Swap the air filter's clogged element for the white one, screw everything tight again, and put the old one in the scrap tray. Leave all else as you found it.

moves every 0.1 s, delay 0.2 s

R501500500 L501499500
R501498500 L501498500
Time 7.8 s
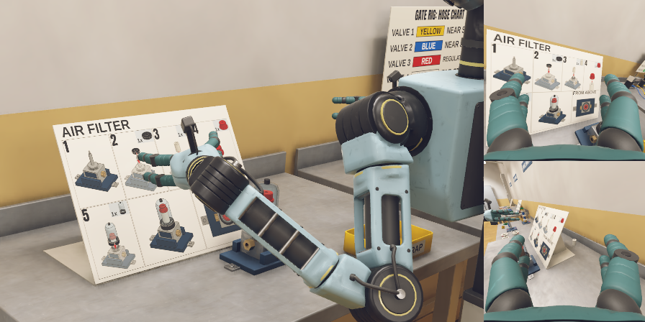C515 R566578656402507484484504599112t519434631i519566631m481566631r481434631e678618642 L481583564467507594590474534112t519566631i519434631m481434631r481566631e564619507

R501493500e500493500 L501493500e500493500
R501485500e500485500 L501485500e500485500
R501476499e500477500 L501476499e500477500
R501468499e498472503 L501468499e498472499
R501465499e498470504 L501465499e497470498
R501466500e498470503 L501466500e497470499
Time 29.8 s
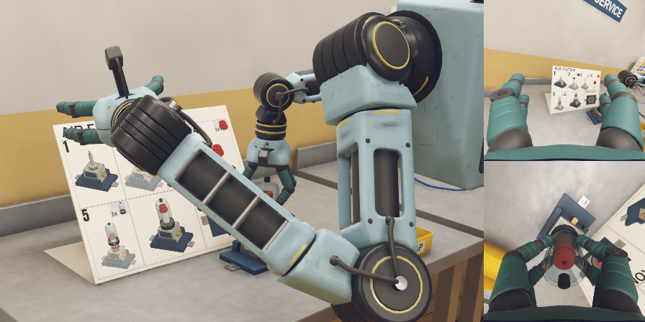C515 R521613594500600500401500515030t520478630i519524631m481522630r481477631e595541602 L462549496467507594590474534112t519566631i519434631m481434631r481566631e546584439

Rt499520492i501466483m501468484r501534483
Rt499507498i501488496m501488496r501512496
R502499499500502500500t500499500i500501500m500501500r500499500
R502499499500504500500t500497500i500503500m500503500r500497500
R502499499500509500500t500496500i500504500m500504500r500496500
R501499499500527500500
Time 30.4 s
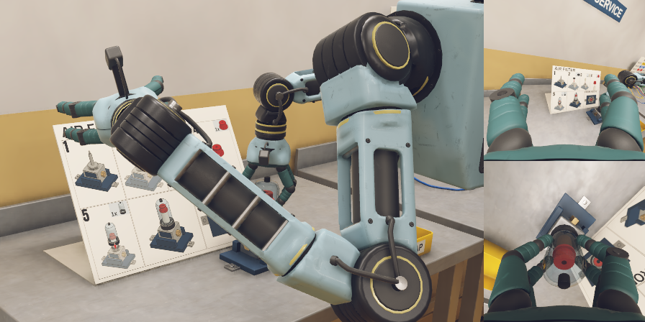C515 R521612593500600500401500516035t520475630i519526631m481525630r481474631e595541602 L462549496467507594590474534112t519566631i519434631m481434631r481566631e546584439

R501499500500548500500m500502500e502506499
R501499500500565500500
R502500500500573500500
R502500500500576500500
R502500500500577500500t500499500i500501500m500501500r500499500
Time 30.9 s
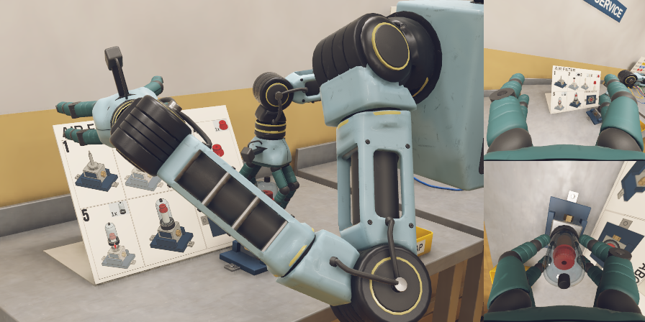C515 R521612593500600500420500561040t520473630i519529631m481528631r481471631e595542602 L462549496467507594590474534112t519566631i519434631m481434631r481566631e546584439

R502499500500578501500t499498501m500502500
R502499500500574500500
R501499500500555500500i500501500
R501500500500533500500t500499500r500499500
Rt500499500
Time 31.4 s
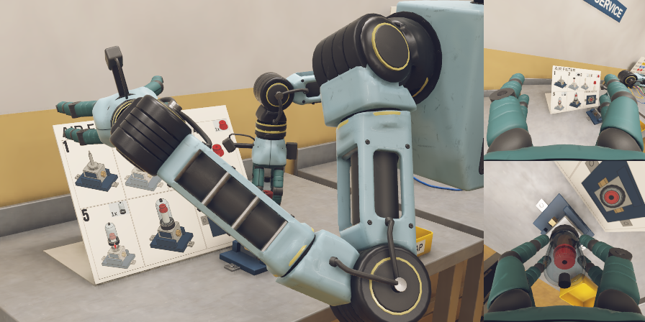C515 R521612593500600499515500599043t519471631i519530631m481529630r481470631e596545601 L462549496467507594590474534112t519566631i519434631m481434631r481566631e546584439

hold
hold
hold
Rt500505500i500495500m500495500r500505500
R502499500500499500500t500503500i500496500m500496500r500504500
R502499500500498500500t500512497i500481495m500481495r500519495
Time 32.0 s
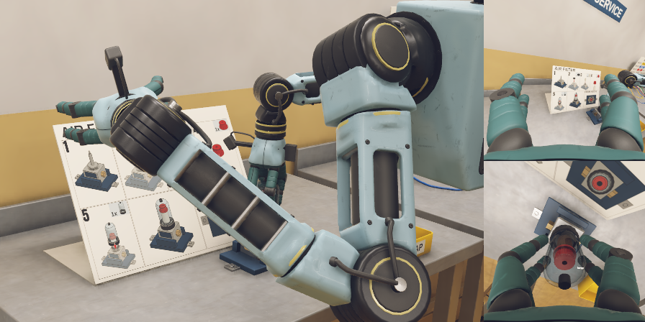C515 R521612593500600500528500596044t519470631i519530631m481529630r481470631e596545601 L462549496467507594590474534112t519566631i519434631m481434631r481566631e546584439

R502499500500497500500t500504500i500496500m500496500r500504500
R501499499500495500500t500501500
R501499499500490500500t500512497i500481494m500481494r500520494
R501499499500471500500t499523491i500464483m500465484r500536483
R501499500500451501500t499528487i500457475m500458475r500543475
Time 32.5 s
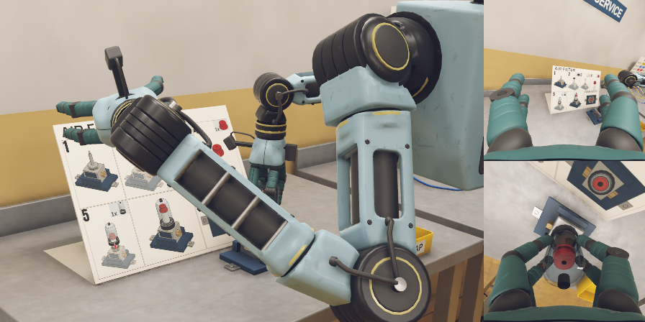C515 R521612593500600500524500597035t519475631i519525631m481525631r481475631e596545601 L462549496467507594590474534112t519566631i519434631m481434631r481566631e546584439

R501499500500434501500m500459476r500541476
R501499500500426501500m500459476
R501498500500423500500t500526488i500459476
R501498500500424500500
R501498499500431500500
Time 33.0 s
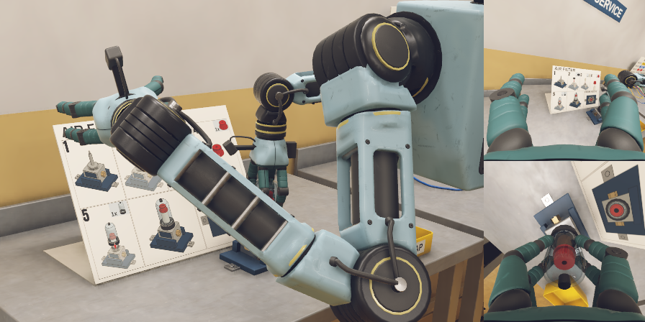C515 R521612593500600500457500590030t519477630i519523630m481523630r481477630e596543602 L462549496467507594590474534112t519566631i519434631m481434631r481566631e546584439

R501498499500441500500
R501498499499454500500
R502498499499464500500
R502498500499473500500
R502497500500480500500
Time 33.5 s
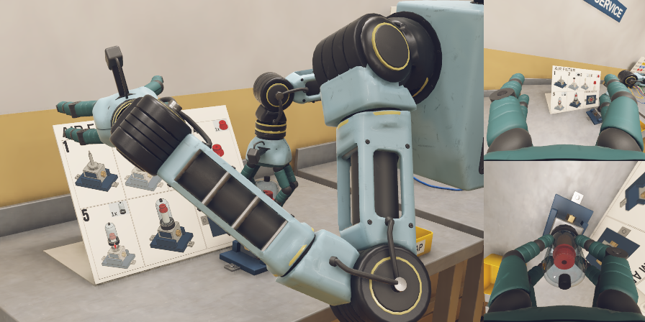C515 R521612593500600500405500530030t520478629i519523630m481523630r481477630e595541602 L462549496467507594590474534112t519566631i519434631m481434631r481566631e546584439

R502496499500486500500
R502496499500491500500
R502497500500494500500
hold
hold
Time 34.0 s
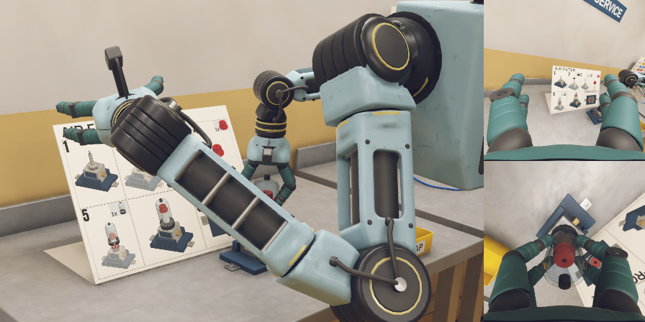C515 R521611593500600500400500506030t520478629i519523630m481523630r481477630e595541602 L462549496467507594590474534112t519566631i519434631m481434631r481566631e546584439

hold
hold
R501488499t498525489
R501475499
R501459500
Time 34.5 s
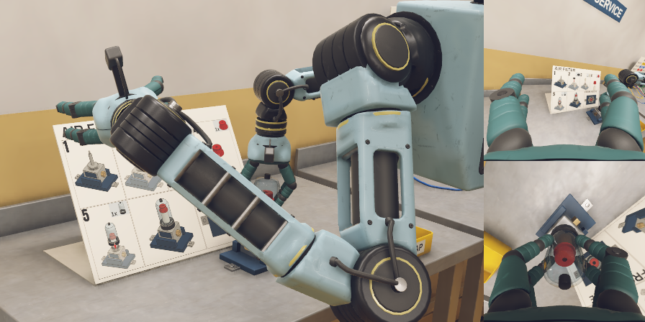C515 R521611593500600500400500504030t520478629i519523630m481523630r481477630e595540602 L462549496467507594590474534112t519566631i519434631m481434631r481566631e546584439

R502447501
R503441502
R507440507500502500500
R519453521500512500500
R533469539500524500500
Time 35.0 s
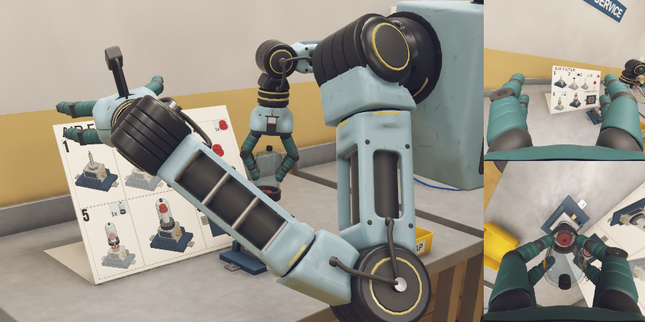C515 R521592594500600500400500504030t519477629i519523630m481523630r481477630e597532605 L462549496467507594590474534112t519566631i519434631m481434631r481566631e546584439

R546486554500538500500
R552499562499548500500
R551517560499557500500
R545535552500562500500
R534555539500563499500
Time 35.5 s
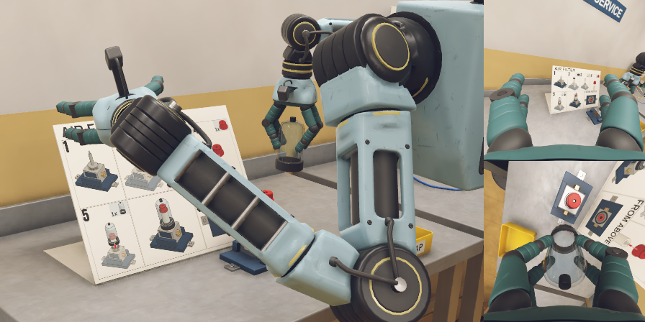C515 R536586612499600500413500549030t519477629i519523630m481523630r481477630e613529613 L462549496467507594590474533112t519566631i519434631m481434631r481566631e546584439

R525570528500559499500
R517578520500549499500
R513578514501538500500
R509568508501524500500
R506556504
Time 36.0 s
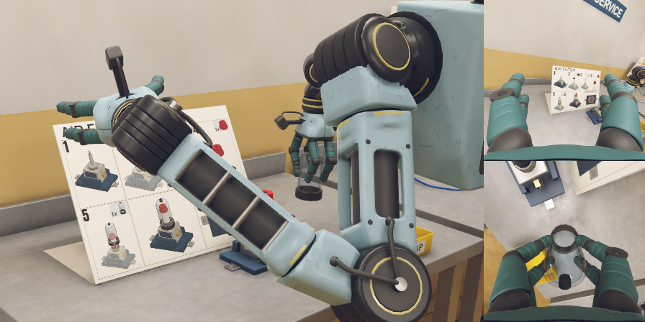C515 R546611624500600499469501595030t519477629i519523630m481523630r481477630e620540613 L462549496467507594590474534112t519566631i519434631m481434631r481566631e546584439

R503539501
R501526499
R501517499
R501512499
R501508499
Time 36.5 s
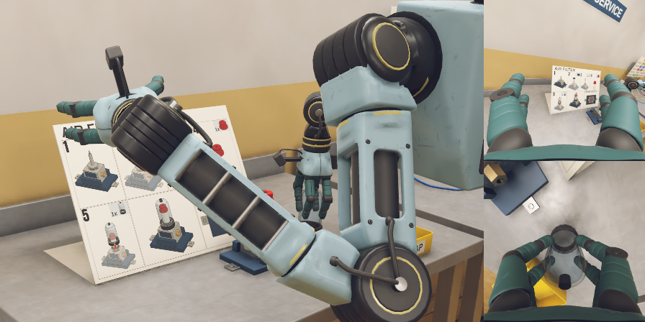C515 R547627626501600500480500598030t519477629i519523630m481523630r481477630e618547611 L462549496467507594590474534112t519566631i519434631m481434631r481566631e546584439

hold
hold
hold
Rt500519493i500467484m500467484r500533484 L505502505498500502500t500494500i500506500m500506500r500494500
R501500500t500507498i500488496m500488496r500512496 L508507512495500504500t500488500i500512500m500512500r500488500
R501500500500499500500t500499500i500501500m500501500r500499500 L508516522490501508500t500488500i500512500m500512500r500488500
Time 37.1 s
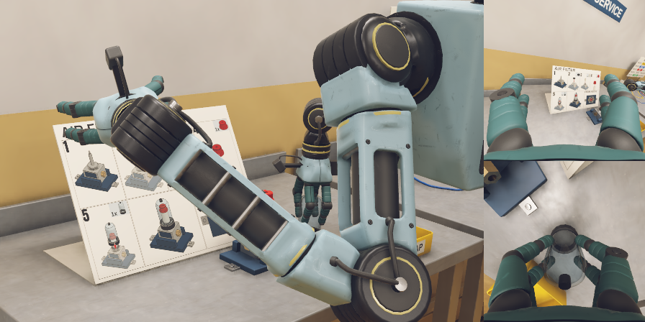C515 R547629625500600500479500598030t519477629i519523630m481523630r481477630e618548610 L462549496467507594590474534112t519566631i519434631m481434631r481566631e546584439

Rt500497500i500503500m500503500r500497500 L505525531484502512500t500489500i500511500m500511500r500489500
R501500500500498500500t500496500i500505500m500505500r500496500 L500534542477505517500t500489500i500511500m500511500r500489500
R501498500t499492500i500508500m500508500r500492500 L495540551470507521500t500489500i500511500m500511500r500489500
R501488499500500500500t499491501i500508500m500508500r500492500 L494540560466510524500t500489500i500511500m500511500r500489500
R501475499500502501500t499495501i500504500m500505500r500495500 L497537567464512525500t500489500i500511500m500511500r500489500
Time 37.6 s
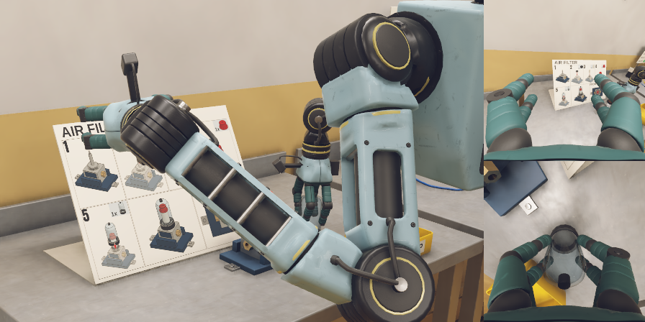C515 R547629626500600500478500598039t519473630i519528630m481527630r481473630e617548610 L464557507468519593594492534080t519547631i519451631m481451631r481549631e545584438

R501459500m500502501r500498501 L504529572465515524500t500489500i500511500m500511500r500489500
R503449501500502501500i500500501 L514522575466517523500t500488500i500511500m500511500r500489500e419482503
R510445504502507502500 L526514574466519522500t500489500i500512500m500512500r500488500e412477514
R517449507504516504500 L537510570467520521500t500494500i500511500m500511500r500490500e408471526
R524459510508530508500 L549506562467522521500t500496500i500506500m500506500r500494500e411466538
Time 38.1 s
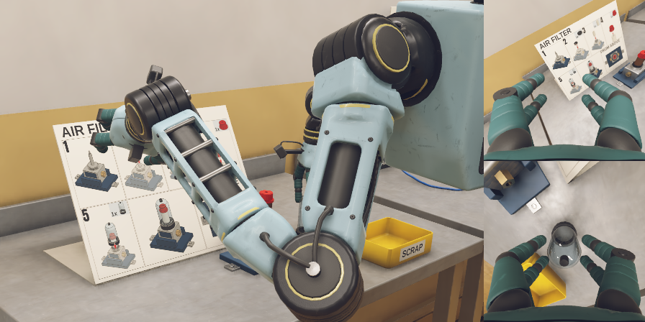C515 R547617626499600500480500598050t518467631i519533631m481533631r481467631e622542613 L464570533473550583594533511047t519530631i519467632m481467632r481533632e519579437

R528470511510544513500 L558506551467524520500t500497499i500504499m500504499r500496499e420467552
R530478512511553518500 L566507537466528519500t500499500e436473562
R531484512510556522500 L570510527465531517500e454483574
R531486512508554524500 L564514530464535515500r500499500e469490589
R530488512506549524500 L555518542463539513500e476483601
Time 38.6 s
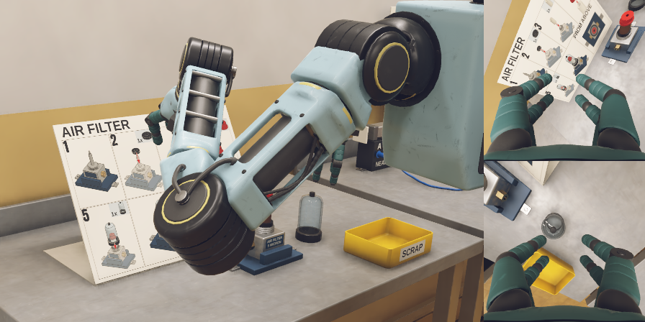C515 R556604630488598515527489596050t518467631i519533631m481533631r481467631e640537615 L485574555479575563578551464033t519524631i519475631m481475631r481525631e491569456

R526489511504540521500 L547523557464543510500e481470607
R522491510502530517500 L542526567465544507500e490459608
R515494506501519511500 L539529572468543504500e504454604
L537531572471540501500e518453599
L531536561476536499500e528464582
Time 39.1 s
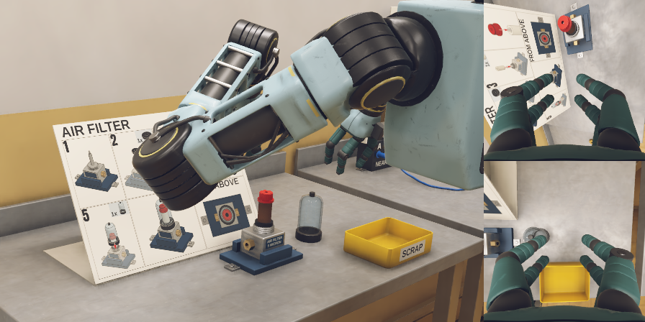C515 R565599635476592532574496567050t518467631i519533631m481533631r481467631e654536612 L504582571490594533543534417033t519525631i519476631m481476631r481524631e485563487

L524542547481530498500
L514542529487522497500
L507539515492514497500
L502532505497508498500
L501527500
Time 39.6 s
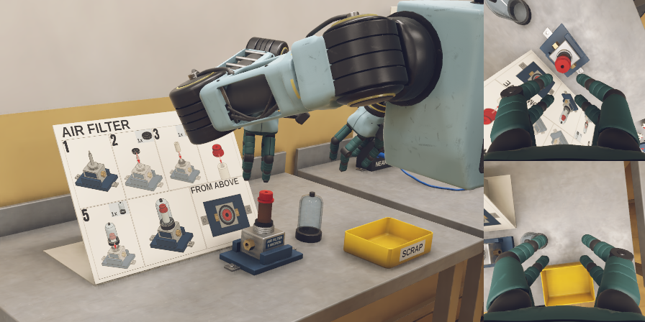C515 R567599636474590534580500560050t518467631i519533631m481533631r481467631e657536611 L516599593499600502497502400033t519525631i519476631m481476631r481524631e496551519

L500518499
hold
hold
hold
R500499499
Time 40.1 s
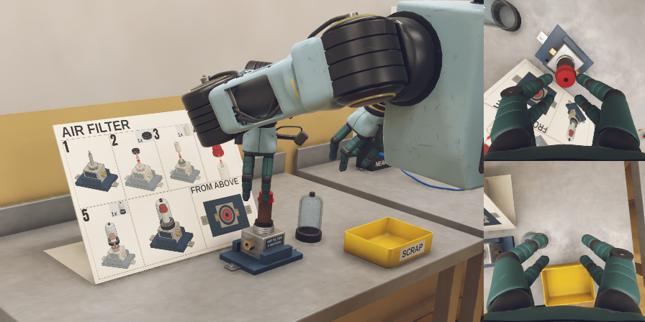C515 R567599636474590534580500560050t518467631i519533631m481533631r481467631e657536611 L516607594500600500493500400033t519525631i519476631m481476631r481524631e497553520

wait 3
R499499498 L500499497
hold
hold
R499499498
L500499498
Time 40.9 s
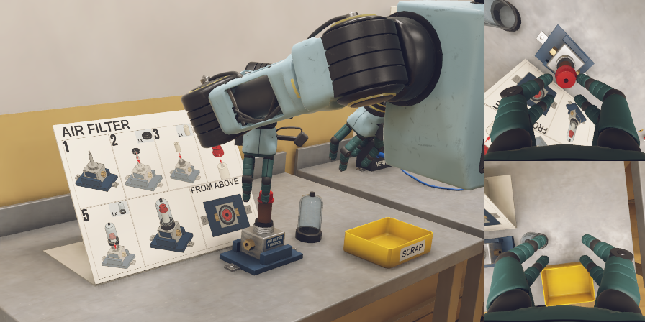C515 R567599636474590534580500560050t518467631i519533631m481533631r481467631e657536611 L516607594500600500493500400033t519525631i519476631m481476631r481524631e497553519

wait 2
Lt500494499i500510500m500510500r500490500
L500499498500499500500
Lt500494500i500504500m500504500r500495500
L500499498500498500500t500501500i500499500m500504500r500496500
L500499498500498500500t500490497i500517494m500514495r500485494
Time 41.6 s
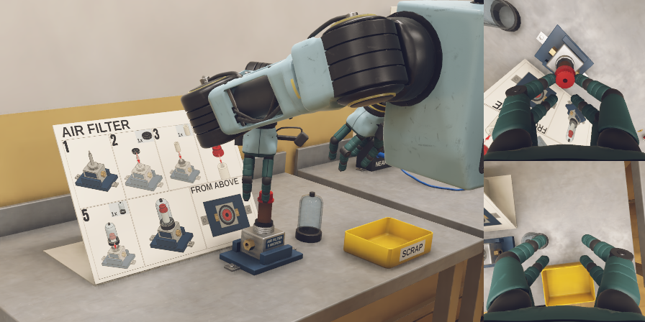C515 R567599636474590534580500560050t518467631i519533631m481533631r481467631e657536611 L516607594500600500493500400023t519521631i519481631m481483631r481516631e497553519

L499500498500497500500t500479490i500533483m500530484r500470483
L500500497500495500500t500471485i500541473m500536475r500464474
L500499497500492500500t500474487i500538476m500526482r500475482
L500499496500484500500i500538476
L500499494500475500500t500475488i500538477m500524484r500476484
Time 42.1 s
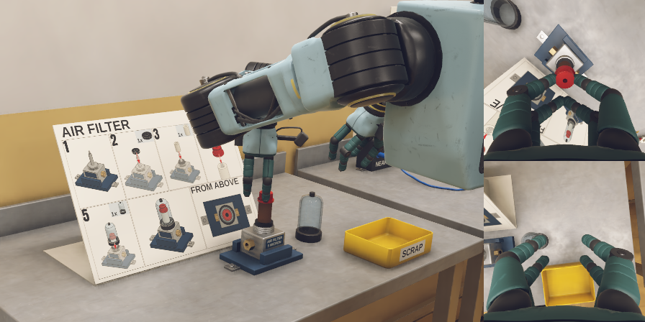C515 R567599636474590534580500560050t518467631i519533631m481533631r481467631e657536611 L516607594500600500498500400019t519518630i519483631m481495627r481504626e497553519

L502499491500458500500t500475489i500537478r500477485e501509495
L503499489500441500500t500476489m500523485e502513493
L506499488500429500500i500536478e505517493
L508499489500423500500e507517493
L510499491500421500500t500477490i500536479r500478486e509517495
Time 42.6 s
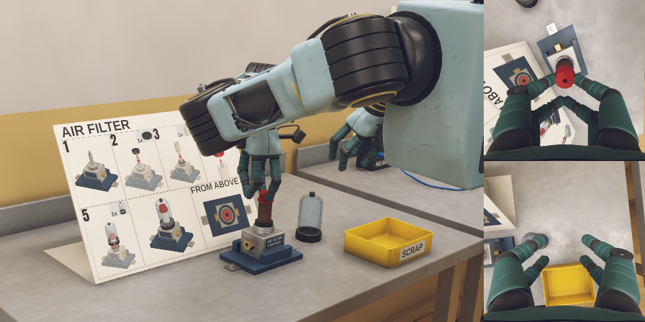C515 R567599636474590534580500560050t518467631i519533631m481533631r481467631e657536611 L517607591500600500552500414019t518518630i519483631m481494627r481504626e497557517

L512499493500420500500e511517497
L513499495500420500500
L513499498500419500500m500522486e511510502
L513499501500420500500e509504505
L512499503500420500500i500535480r500479486e508500507
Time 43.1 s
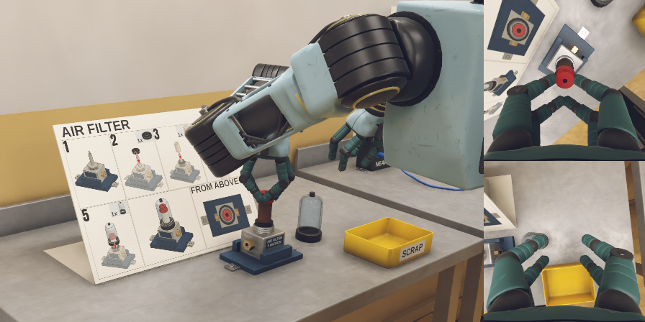C515 R567599635474590534580500560050t518467631i519533631m481533631r481467631e657536611 L521607589500600500600500502019t518518630i519483631m481494627r481504627e501563516

L511499506500420500500e508499508
L509499508501420500500t500478490e509498510
L507499510501419500500e509497510
L505499511501419500500e509496511
L502499512500420500500e511497511
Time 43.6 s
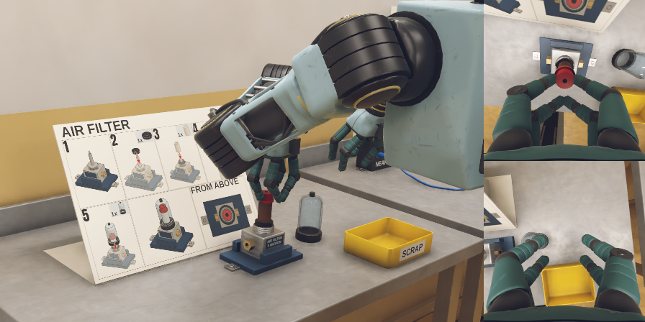C515 R567599635474590534580500560050t518467631i519533631m481533631r481467631e657536611 L525607591500600500547500588019t518518630i519483631m481494627r481504626e504563518

L499499512500420500500e509495511
L496499511500420500500e509497510
L494499510501420500500e504494508
L491499509501420501500
L490499507501420501500e503495505
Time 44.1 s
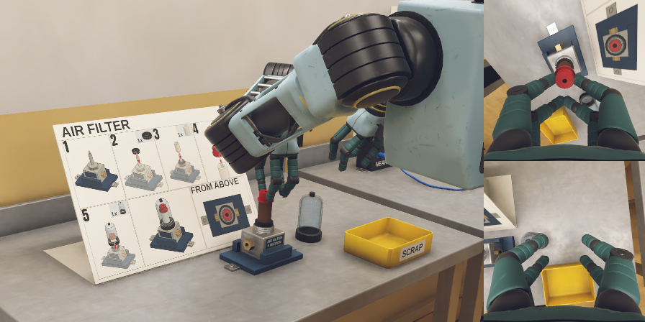C515 R567599636474590534580500560050t518467631i519533631m481533631r481467631e657536611 L525607596500600499446501584019t518518630i519483631m481494627r481504626e507562522

L488499504500420500500e502497504
L487499502500420500500e500498502
L487499499500420500500e498499500
L487499496500419501500e499502498
L488499493500419501500
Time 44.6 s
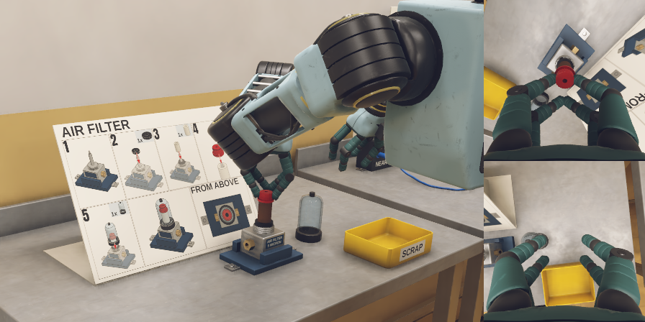C515 R567599636474590534580500560050t518467631i519533631m481533631r481467631e657536611 L521607598500600500400500494019t518518630i519483631m481494627r481504626e508561523

L489499492500423500500
L492499493500443500500
hold
Li499535479
L499499498
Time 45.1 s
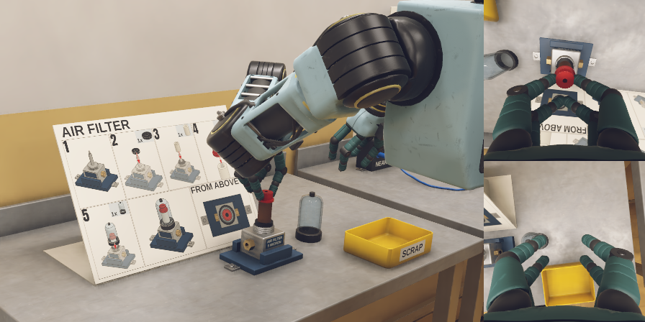C515 R567599635474590534580500560050t518467631i519533631m481533631r481467631e657536611 L517607596500600500441500419019t518518630i519483631m481494627r481504626e508563521

hold
hold
L500499499500501500500t501483494i499528486m500517491r500484491
L500499499500503500500t500494498i500510496m500506497r500494497
L500499499500505500500t500501500i500499500m500499500r500501500
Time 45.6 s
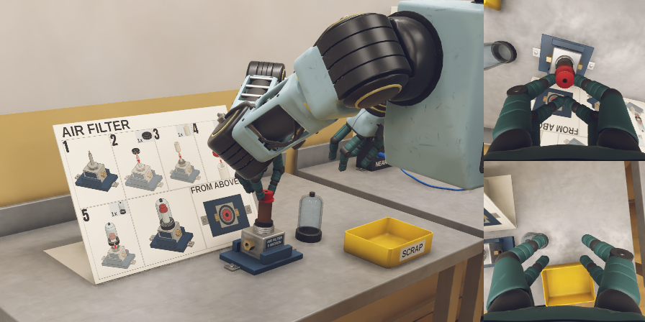C515 R567599636474590534580500560050t518467631i519533631m481533631r481467631e657536611 L517607596500600500445500416019t518519630i519483631m481494627r481504627e508564521

L501499499500510500500t499503500i500497500m500497500r500503500
L503499502500529500500t500504500i500496500m500496500r500504500
L506500504500550500500
L509500504500568500500t500501500
L511499503500576500500t500499500m500492502r500509502
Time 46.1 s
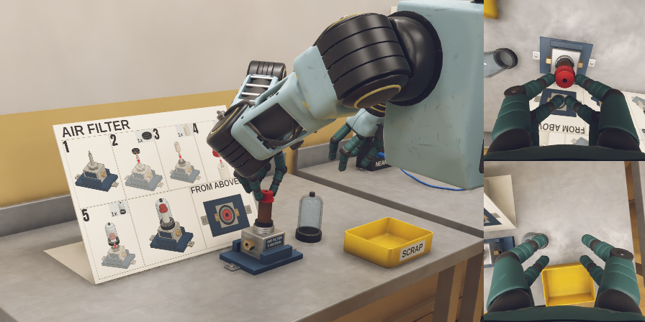C515 R567599636474590534580500560050t518467631i519533631m481533631r481467631e657536611 L517607597500600500432500427027t518523630i519479631m481491627r481508627e508563521

L512499501500579500500i500499500m500490503r500511503
L512499499500580500500m500490503r500511503e496491503
L512499496500581499500t500500501m500493502r500508502
L511499493500581499500
L510499491500581499500r500503501
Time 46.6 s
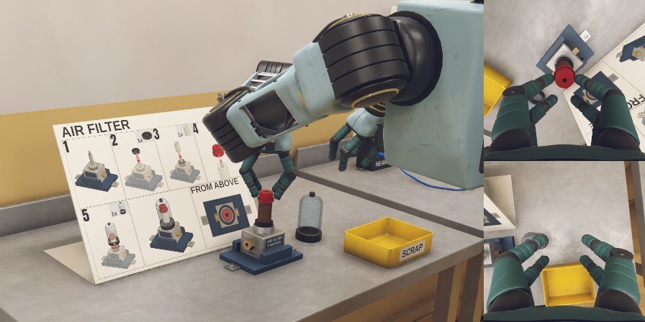C515 R567599636474590534580500560050t518467631i519533631m481533631r481467631e657536611 L522607598499600500404500528029t518522631i519477631m481480630r481520630e505558523

L509500489500581500500m500498500
L506500487500581500500
L504499486500581500500t500501500
L501499485500581500500
L499499486500581500500e487493492
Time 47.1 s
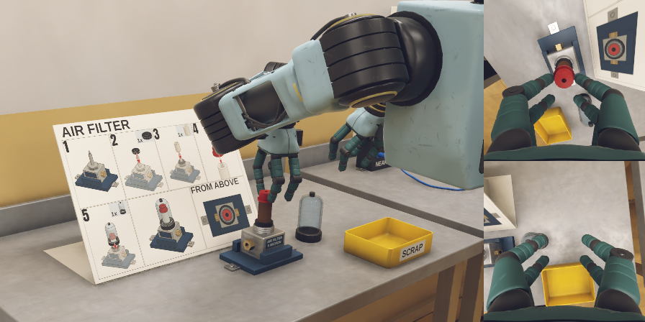C515 R567599636474590534580500560050t518467631i519533631m481533631r481467631e657536611 L525607594500600500478500598029t518523631i519477631m481477631r481523631e501555522

L496500486500581499500e487493492
L493499488499581500500e488492492
L491499489499581500500
L489499491500581500500
L488499494500582500500
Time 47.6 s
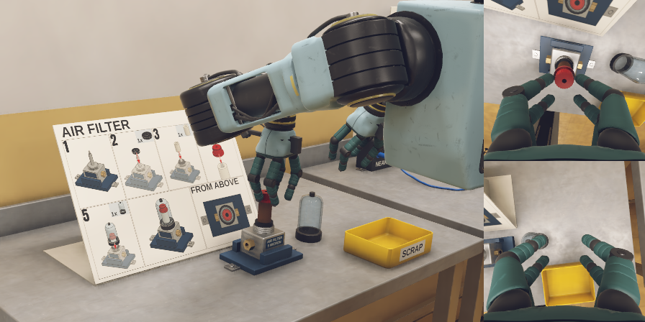C515 R567599636474590534580500560050t518467631i519533631m481533631r481467631e657536611 L524607590500600500575500566030t518523631i519477631m481477631r481523631e496552519

L487500496500582500500
L487499499500581500500
L487500501499581500500
L489499504500581500500
L490499507500581500500
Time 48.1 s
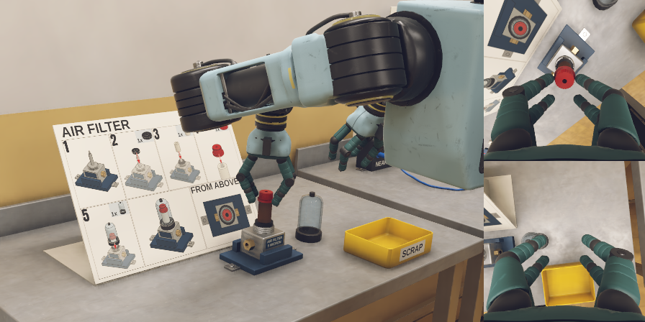C515 R567599636474590534580500560050t518467631i519533631m481533631r481467631e657536611 L519607589500600500594500465030t518523631i519477631m481477631r481523631e492547517

L492499509500581500500
L494499510500577500500
L496499507500558500500
hold
L500499500500515500500
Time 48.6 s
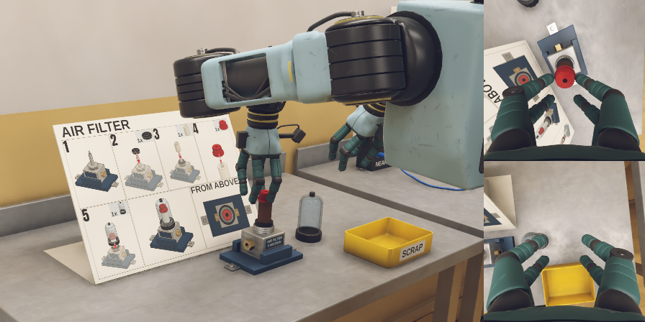C515 R567599636474590534580500560050t518467631i519533631m481533631r481467631e657536611 L516607592500600500527500404030t518523631i519477631m481477631r481523631e492543519

hold
hold
hold
Lt500494499i500505500m500504500r500495500
hold
L499500498500498500500t500495500i500505500m500504500r500495500
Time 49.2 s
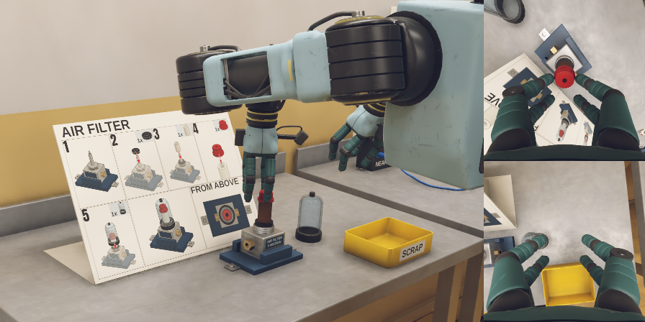C515 R567599636474590534580500560050t518467631i519533631m481533631r481467631e657536611 L516607593500600500506500400030t518523631i519477631m481477631r481523631e493542520

L499500498500497500500t500501500i500499500m500504500r500495500
L500500498500495500500i500499500m500504500
L500500497500490500500m500504500
L501500494500471500500t500496499i500506499m500503499r500496499e499506496
L503499491500450500500t500489497i500515495m500511496r500488495e498509494
